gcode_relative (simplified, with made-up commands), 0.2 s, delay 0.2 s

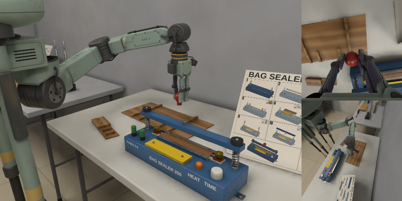R 683 -195 151, 1 0 -100, -18 -98 0, 37. Base. Camera -24 -796 462, 64 70 -33, 73 -68 -4

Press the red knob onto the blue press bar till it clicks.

G91 G1 X-30.7 Y-30.3 Z12.7 A0.0 B0.0 C0.0 S27.8
